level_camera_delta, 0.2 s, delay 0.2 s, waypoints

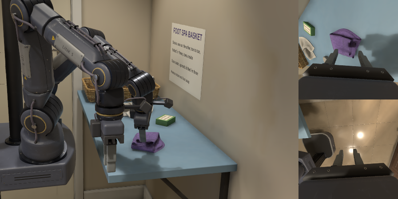R -83 395 849, 0 100 0, 28 0 -96, 31. L 1 458 1268, 7 87 49, -14 50 -86, 64. Base. Camera 538, 1 26 97, 100 -4 0

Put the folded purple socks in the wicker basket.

R500499500500501501500 L502498516467504505501 B500500500
